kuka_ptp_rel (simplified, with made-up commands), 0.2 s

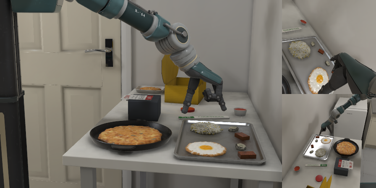R joints 58 70 -87 94 55 -29 32, 541 -341 120, 0 0 -100, 99 17 0, 72, tips 15 -12 123, 16 106 124, 6 43 74, -10 40 66, -21 39 60. Torso joints 854. Base. Camera 287 -1330 369, 7 98 -20, 100 -7 0

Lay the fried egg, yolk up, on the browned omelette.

PTP_REL {A1 -1.65, A2 -0.91, A3 0.20, A4 -0.58, A5 -2.49, A6 0.87, A7 2.06}
GRIP(64.0)
SET_thumb({thumb_x 0.2, thumb_y 7.2, thumb_z 0.9})
SET_index({index_x 0.1, index_y -7.1, index_z 0.8})
